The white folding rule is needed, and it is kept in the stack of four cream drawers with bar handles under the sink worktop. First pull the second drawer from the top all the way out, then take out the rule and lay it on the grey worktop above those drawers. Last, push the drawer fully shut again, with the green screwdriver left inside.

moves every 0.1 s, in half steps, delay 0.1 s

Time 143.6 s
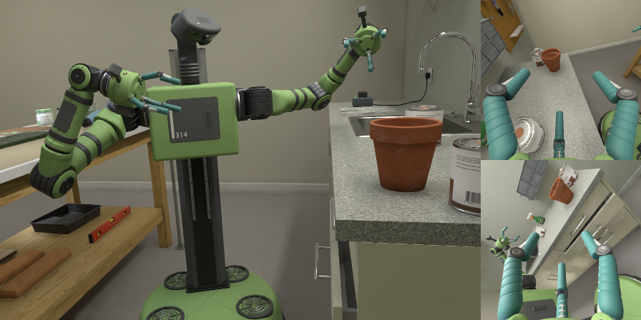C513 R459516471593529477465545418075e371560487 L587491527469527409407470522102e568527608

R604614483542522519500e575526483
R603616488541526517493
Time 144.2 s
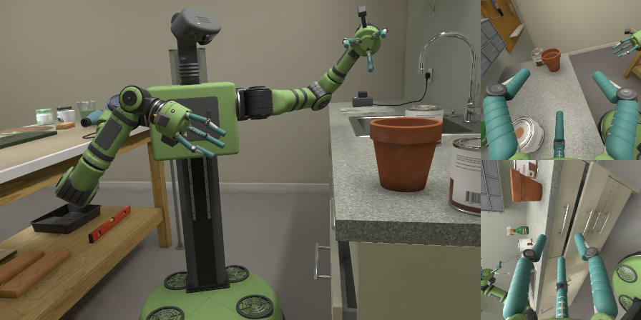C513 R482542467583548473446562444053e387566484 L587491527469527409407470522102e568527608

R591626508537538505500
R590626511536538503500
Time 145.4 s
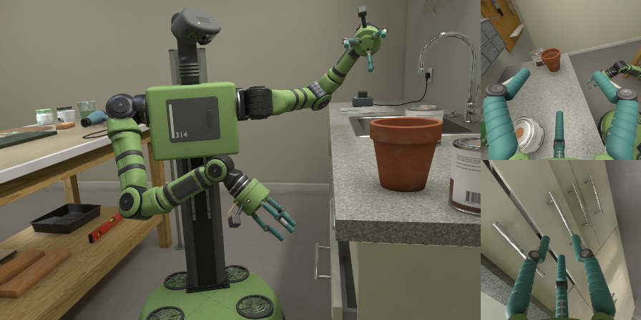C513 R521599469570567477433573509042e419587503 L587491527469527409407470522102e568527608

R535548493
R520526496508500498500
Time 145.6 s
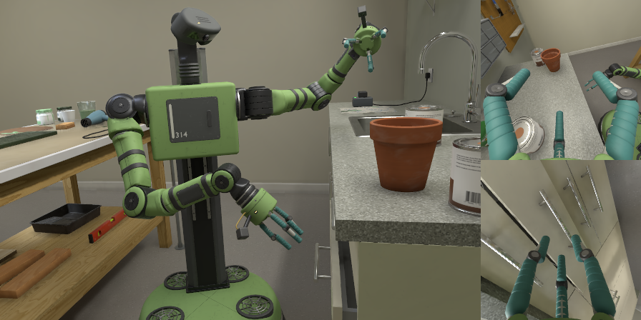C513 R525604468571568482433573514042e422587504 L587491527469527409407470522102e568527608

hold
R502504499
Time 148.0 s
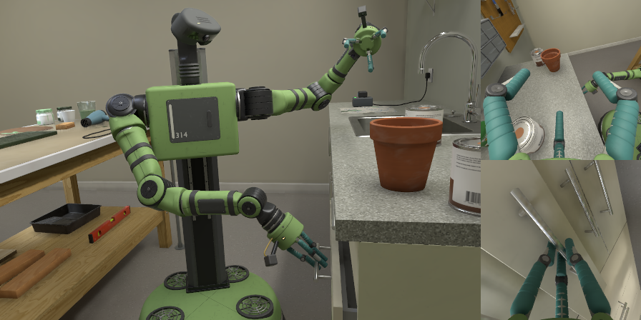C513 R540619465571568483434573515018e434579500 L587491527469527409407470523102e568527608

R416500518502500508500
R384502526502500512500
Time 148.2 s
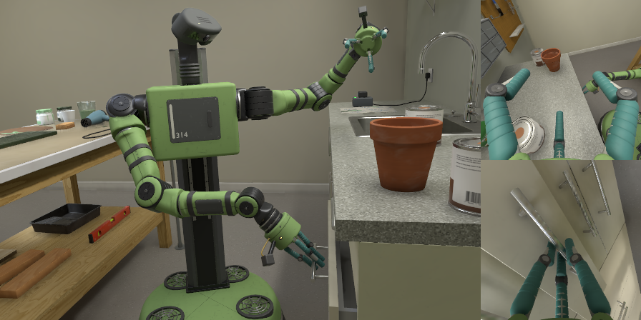C513 R537619466571568483433573515018e432580500 L588491527469527409407470523102e568527608

R360502532504500516500
R348502534505500518500
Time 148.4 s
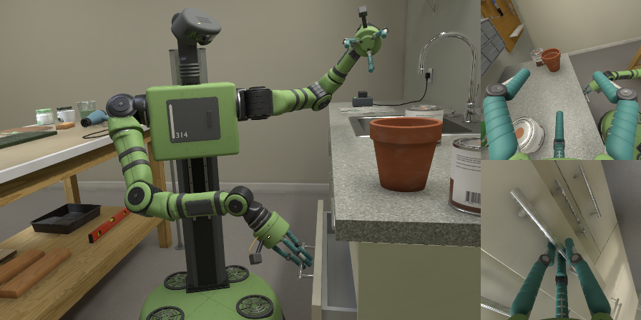C513 R528619468569570484432571516018e425583500 L588491527469527409407470523102e568527608

R344502536506500520500
R343502537506500520500e370508504
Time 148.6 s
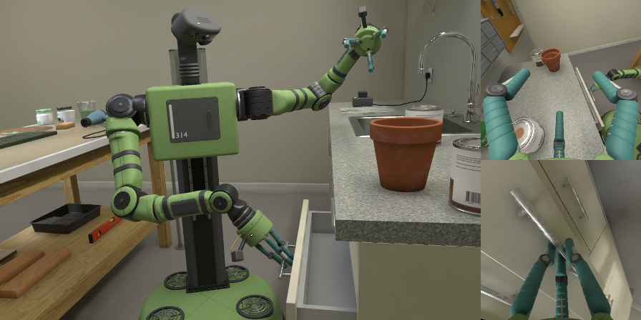C513 R517620471566573484429568516018e415586500 L587491527469527409407470523102e568527608

R343502537506500520500e371498505
R342502535506500520500
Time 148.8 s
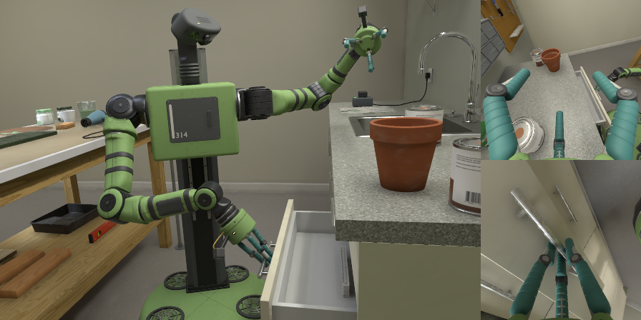C513 R505620473563576485426565517018e405587501 L587491527469527409407470523102e568527608

R340504536506500520500
R340504536506500520500
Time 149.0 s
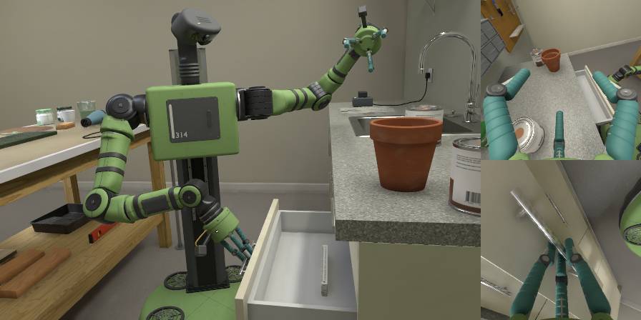C513 R493620476560579486423561518018e395587502 L587491527469527409407470523102e568527608

R340504536506500520500
R340504536504500520500
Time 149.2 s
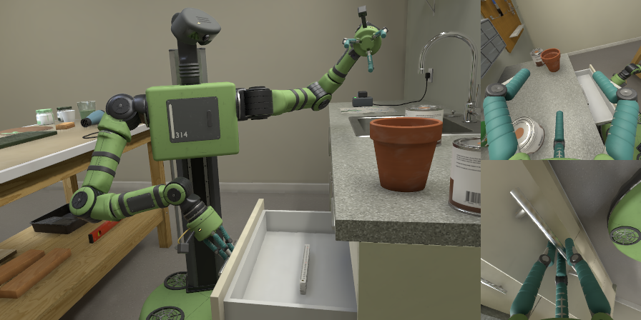C513 R481620479556581487421558518018e385586504 L587491527469527409407470523102e568527608

R343504537504500520500e375450533
R346504535504500520500
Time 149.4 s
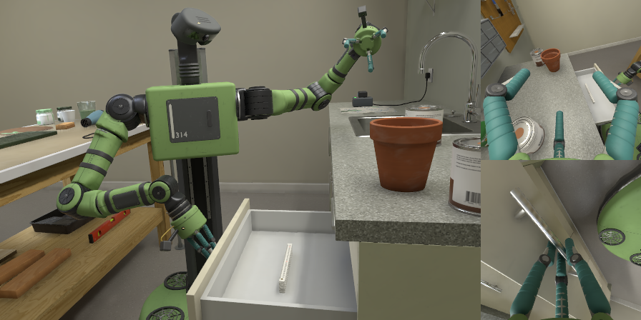C513 R470620482553584488418555519018e375584506 L587491527469527409407470523102e568527608

R360504532505500518500
R376504528504502516500
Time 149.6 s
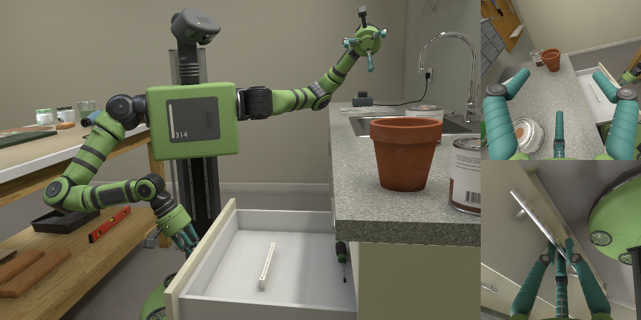C513 R458620484550586488416551519018e365580509 L587491527469527409407470523102e568527608

R403504522
R427504516
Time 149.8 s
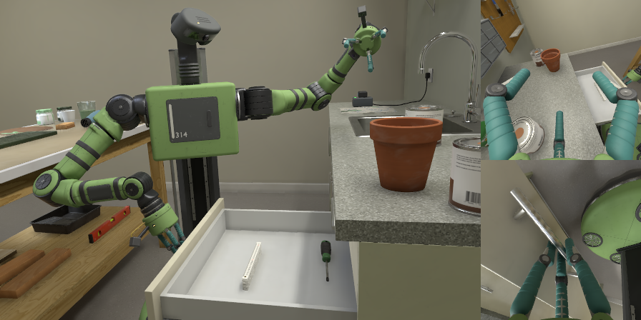C513 R449620486547587489415548520018e357575512 L587491527469527409407470523102e568527608

R456504510
hold
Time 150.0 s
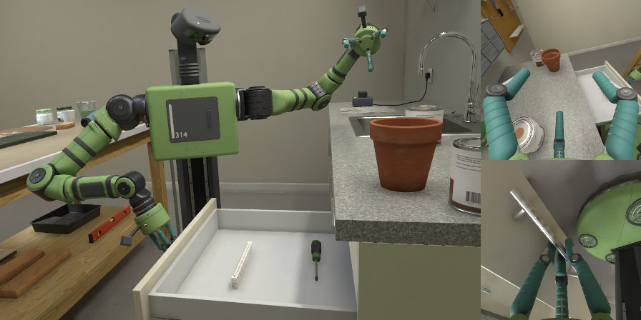C513 R444620488546588489414547520018e352571515 L587491527469527409407470523102e568527608

R490504503502500504500
hold
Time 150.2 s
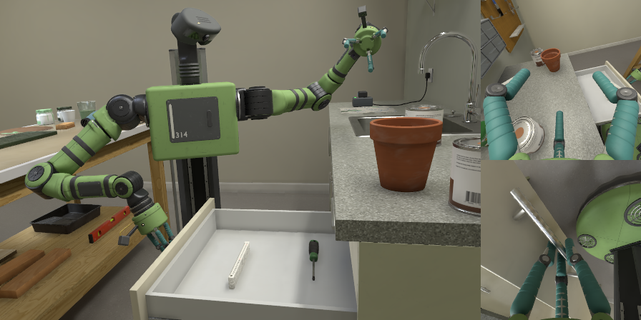C513 R443620488546588489414547520018e350570516 L588491527469527409407470523102e568527608

hold
hold
R488504502 L484512486499508498500
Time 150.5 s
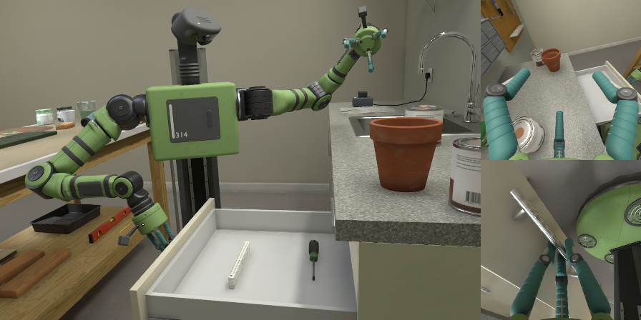C513 R443620488546588489414547520018e350570516 L588491527469527409407470523102e568527608

R486504503 L469526471498518496494
R484504504 L447546447496530493500
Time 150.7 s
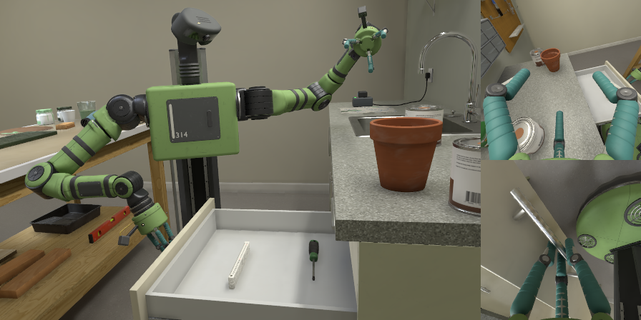C513 R443620488546588489414547520018e350570516 L587492526468527409408470524102e568527608

L429560431494540492492
L414572419494546489500
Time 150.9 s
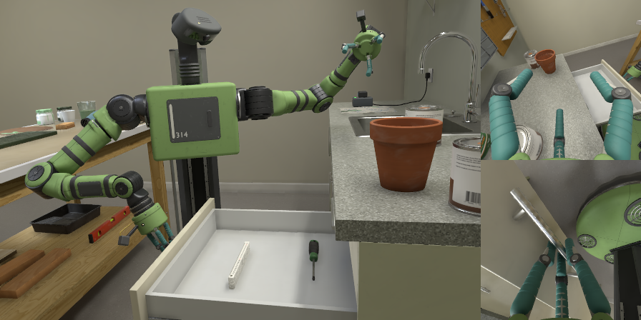C513 R443620488546588489414547520018e350570516 L583496522461527412409472531093e569529607

L405580415494550489496
L400582415496550488500
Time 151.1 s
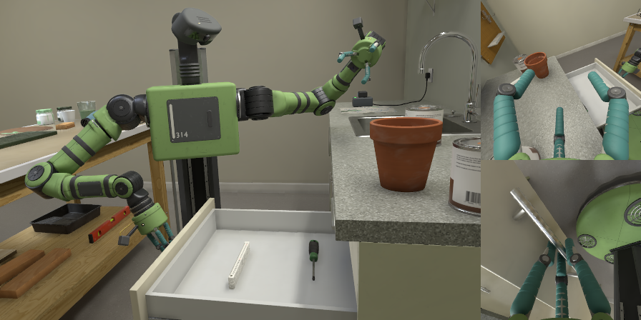C513 R443620488546588489414547520018e350570516 L577501516451526417413475543088e571532605

L400584415497548490496
L398584416499546489500
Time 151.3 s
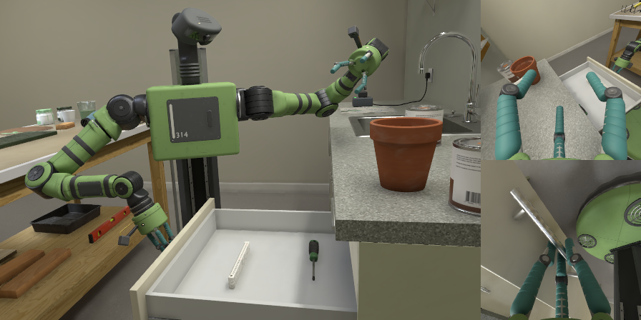C513 R443620488546588489414547520018e350570516 L569508509441527424419478555084e573533602

L398584419501544488495
L396584420502542487500
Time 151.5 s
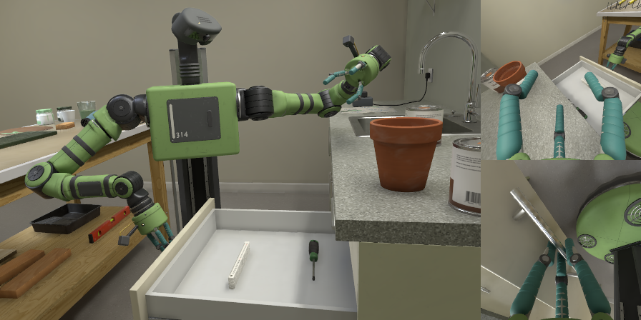C513 R443620488546588489414547520018e350570516 L562514502433528431426480564079e575533598

L397584421504540486496
L396586424508538485500
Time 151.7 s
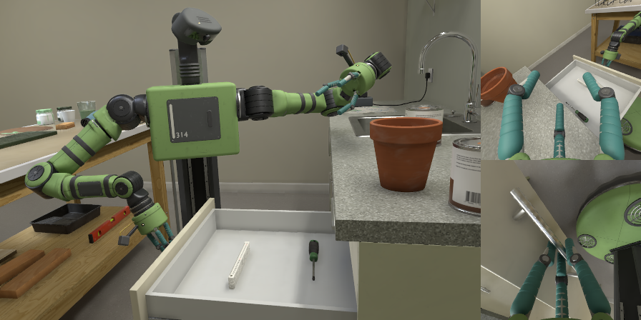C513 R443620488546588489414547520018e350570516 L554521496427531440433482572074e578532594

L394586425508536482495
L393588428509534479500
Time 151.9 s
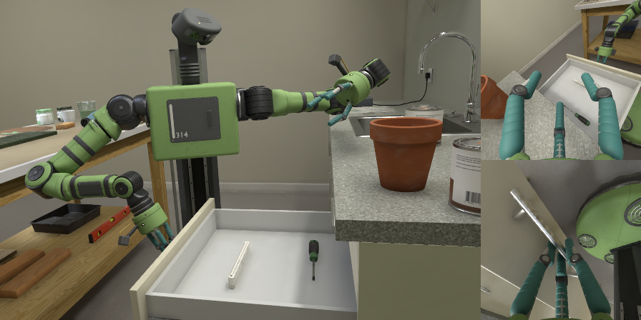C513 R443620488546588489414547520018e350570516 L547527490422535448440483578069e581530587

L391588431509532479495
L391592436512530476500
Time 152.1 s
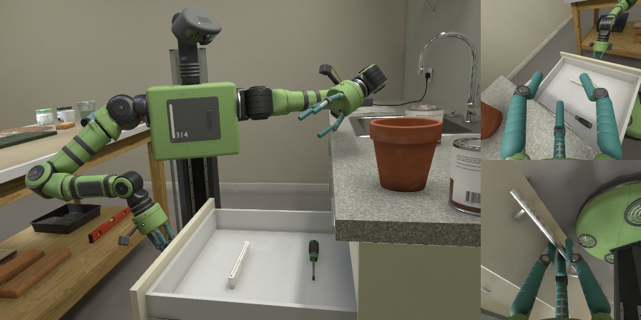C513 R443620488546588489414547520018e350570516 L539534484420540457447484583064e583528580

L391592440513526473494
L391596445513522468500
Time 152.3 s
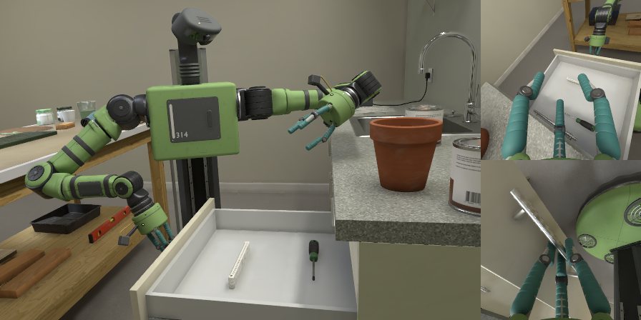C513 R443620488546588489414547520018e350570516 L530541479419546465453484587059e585526571

L390598452511520465494
Re496494500 L391602461511516460500e488484375
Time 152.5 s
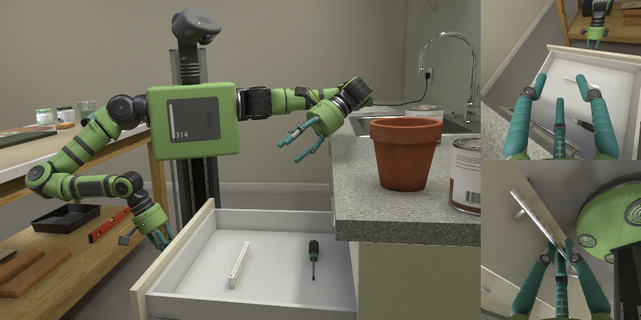C513 R443620488546588489414547520018e350570516 L522549475421554472458485589052e586525561

L394606468510514456500
L400606479506510452500
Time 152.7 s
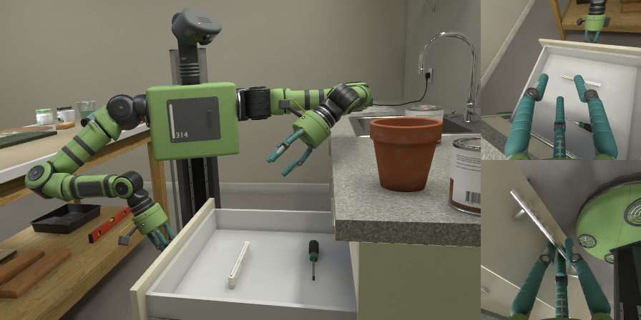C513 R443620488546588489414547520018e350570516 L514557472425563477461486591049e586525551

L408606490504506448500
L417604501499504446500
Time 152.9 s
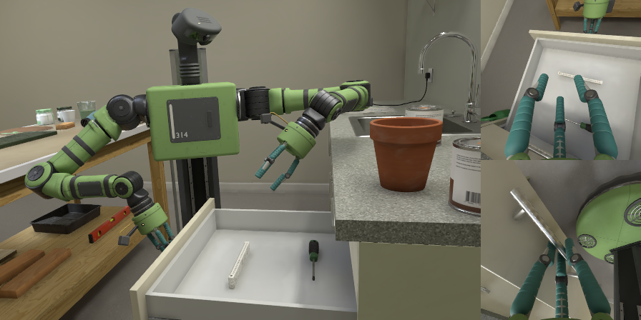C513 R443620488546588489414547520018e350570516 L506565470433572481462489592049e584523541

L427600512496502446500
L436596521491500446500
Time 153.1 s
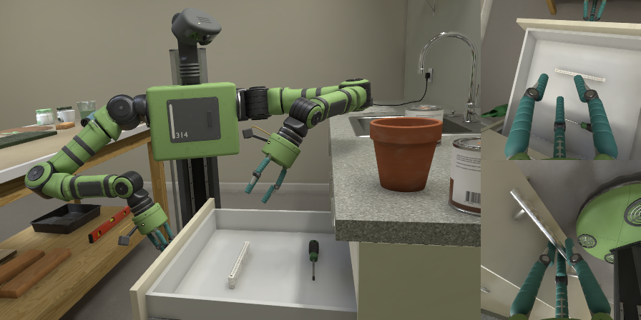C513 R443620488546588489414547520018e350570516 L500574470444581482462494592049e581522533

L446592527488500448500
L454590533484500449500e437492404
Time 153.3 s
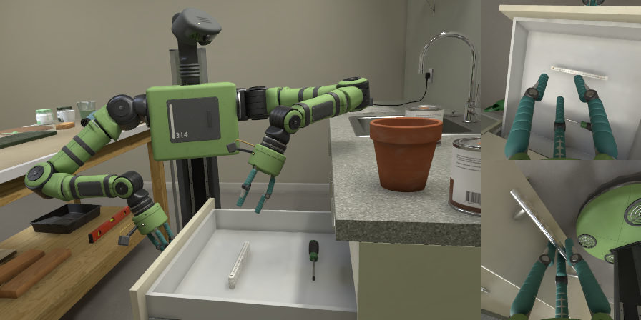C513 R443620488546588489414547520018e350570516 L495581472456588481462501593049e577520525

L463586536483500450500e428498403
L470578537483502455500
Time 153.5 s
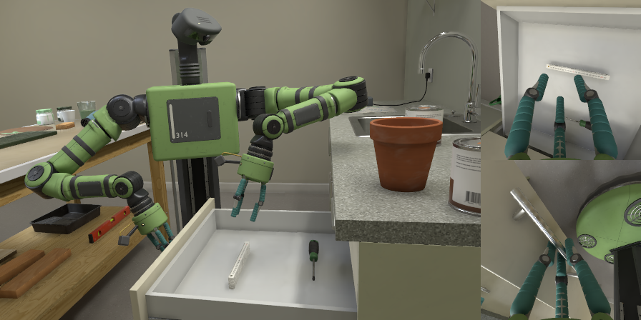C513 R443620488546588489414547520018e350570516 L492589475468592478463510592049e573520517

L475568534483502459500
L482556526486504469500
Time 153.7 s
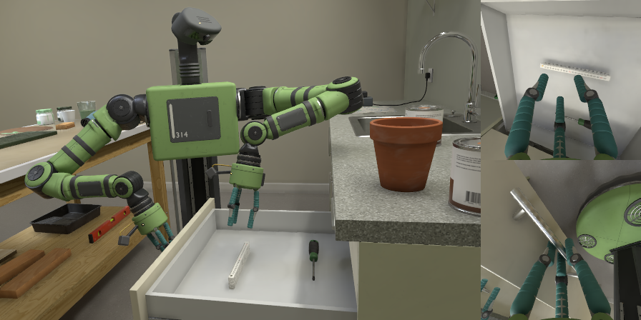C513 R443620488546588489414547520018e350569516 L490595477480594474466518592049e567520510

L488546520489504476500
L492530511
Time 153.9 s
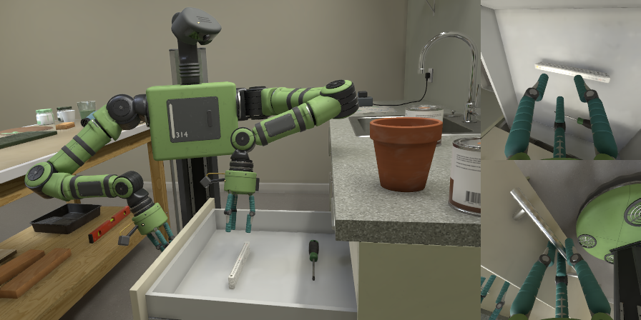C513 R443620488546588489414547520018e350569516 L488599479488595470468525592049e562522504

L497516506497502490500
hold
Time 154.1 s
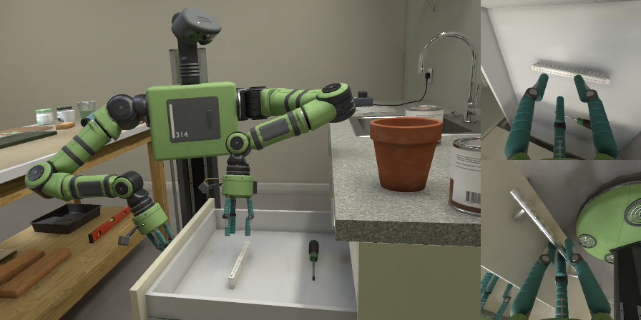C513 R443620488546588489414547520018e350569516 L488602480491595469470527591049e559524501

L498500501499500498500
hold
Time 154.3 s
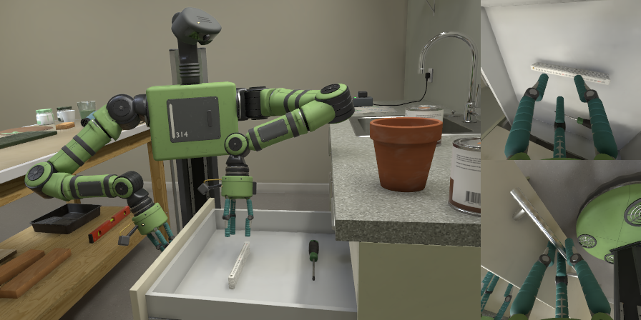C513 R443620488546588489414547520018e350569516 L488602480492595468471528591049e558524501

hold
L499524498500500500497
L500550496
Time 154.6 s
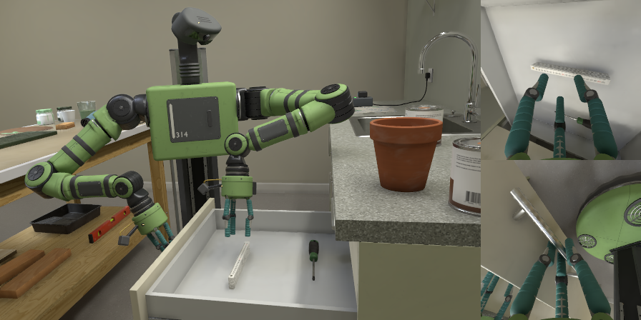C513 R443620488546588489414547520018e350569516 L488602481492594468471528591049e558524501

L501578493e489546492
L499586489
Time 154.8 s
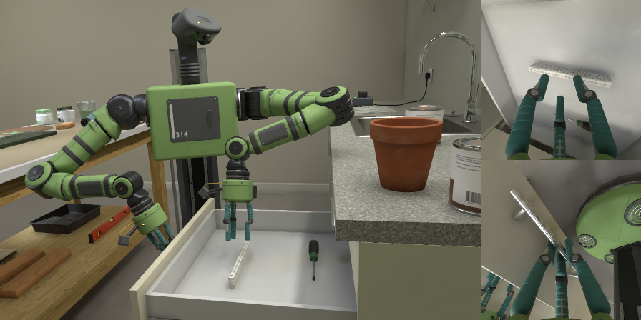C513 R443620488546588489414547520018e350569516 L488606480492594468470528591046e558526501

L497578490
L495562491
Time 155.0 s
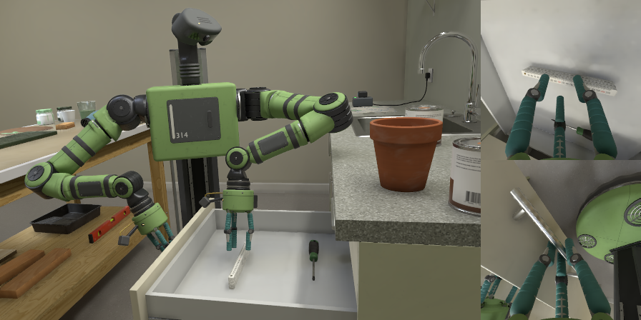C513 R443620488546588489414547520018e350570516 L488613479492595468471528591046e556530500

L497538495
hold
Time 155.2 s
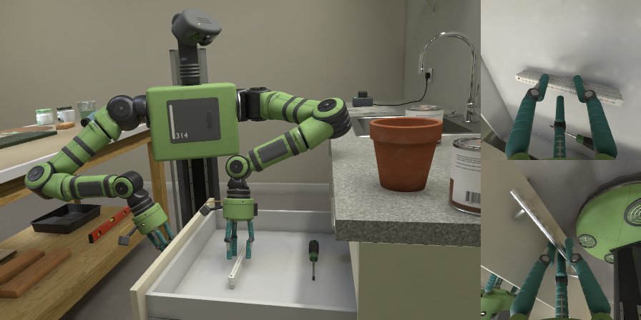C513 R443620488546588489414547520018e350570516 L488618478492595468471528591046e555533499

hold
L498500501500500500460
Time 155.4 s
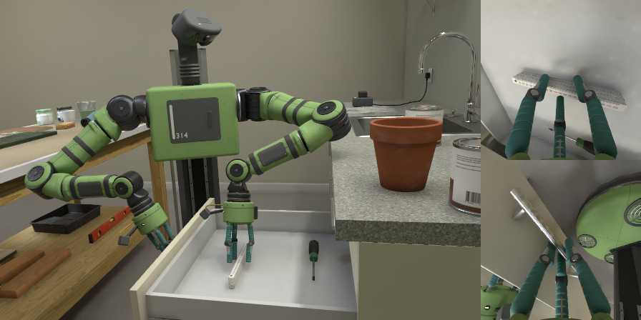C513 R443620488546588489414547520018e350570516 L488620478492595468471528591046e555535499

L498500501500500500460
L498500501500500500460
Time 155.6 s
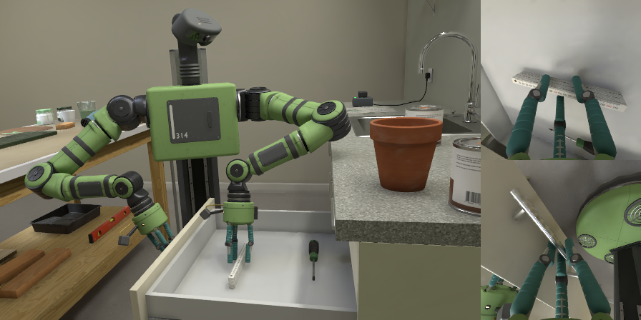C513 R443620488546588489414547520018e350570516 L488620478492594468471528591033e555535499

L498498501500500500477
hold
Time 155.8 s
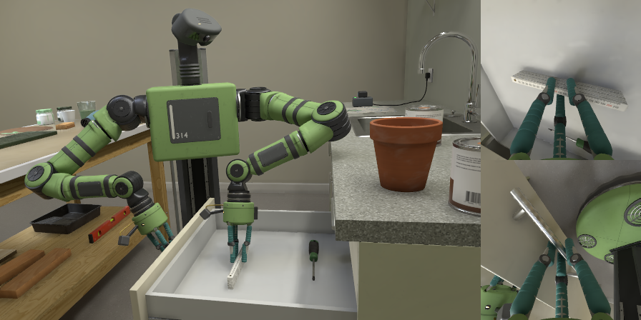C513 R443620488546588489414547520018e350570516 L488620478492594468471528591022e555535499

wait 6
L497498499
L496498500
hold
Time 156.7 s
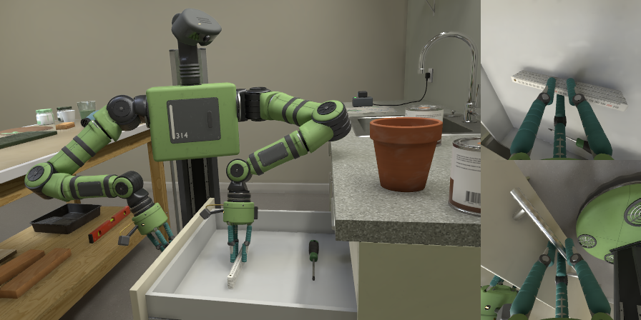C513 R443620488546588489414547520018e350570516 L488620478492595468471528591022e555535499

hold
hold
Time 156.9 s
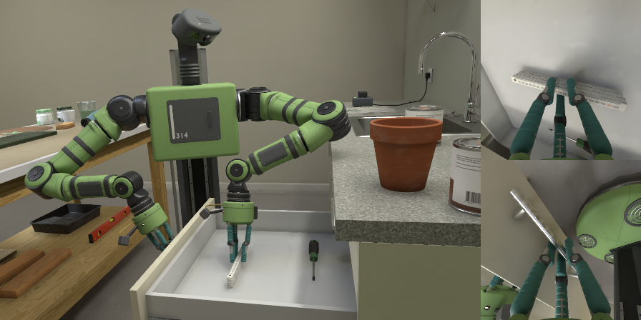C513 R443620488546588489414547520018e350570516 L488619478492595468471528591022e555535499

L500476500
L505450497
L525416491
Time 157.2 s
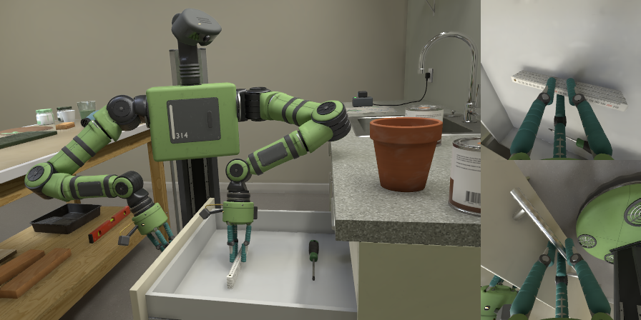C513 R443620488546588489414547520018e350570516 L488619478492595468471528591022e555535499

L549396485e549418542
L568384479
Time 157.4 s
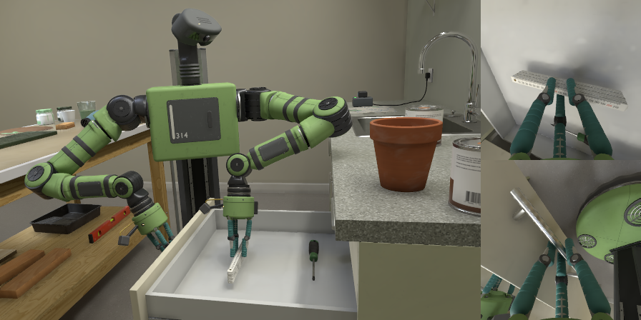C513 R443620488546588489414547520018e350570516 L489614478492594468470528591022e557531500

L581378477501498497500
L586378479
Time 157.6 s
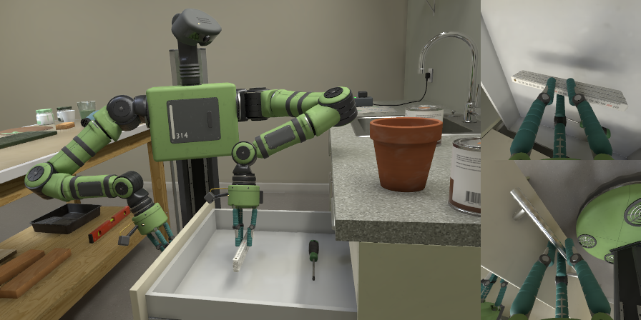C513 R443620488546588489414547520018e350570516 L493605476492594468471528591022e562524504

L588376482
L588374487e562442603
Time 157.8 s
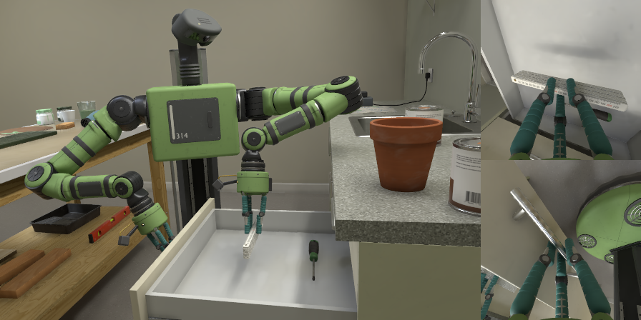C513 R443620488546588489414547520018e350570516 L500596475493595468470528591022e567518511

L588374491
L586372495
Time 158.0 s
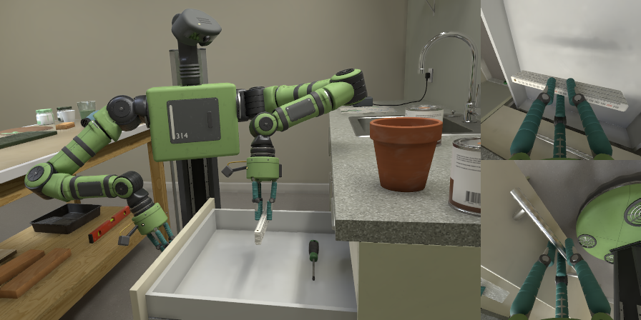C513 R443620488546588489414547520018e350570516 L507587473493595468470528591022e573514519

L589374500
L591376506
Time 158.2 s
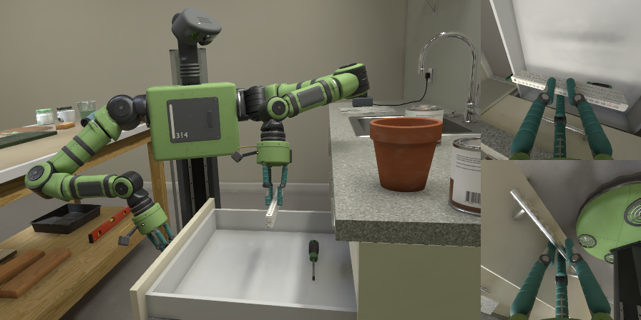C513 R443620488546588489414547520018e350570516 L514577473493595468470528591022e577510527

L596380510
L602388513
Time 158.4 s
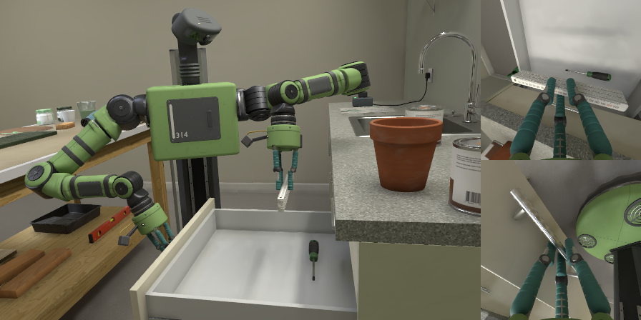C513 R443620488546588489414547520018e350570516 L521567473493595468470528591022e580510534

L608396515
L619410515
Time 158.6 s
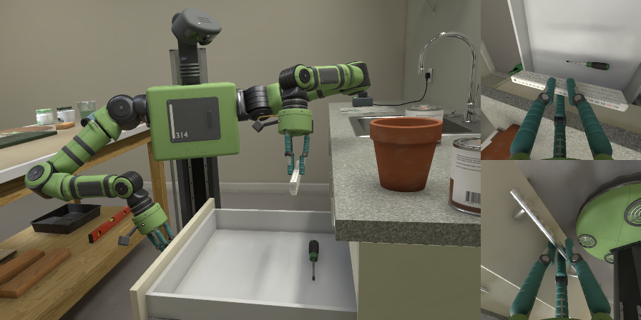C513 R443620488546588489414547520018e350570516 L529558474493595468470528591022e582510541

L629424517
L637448515
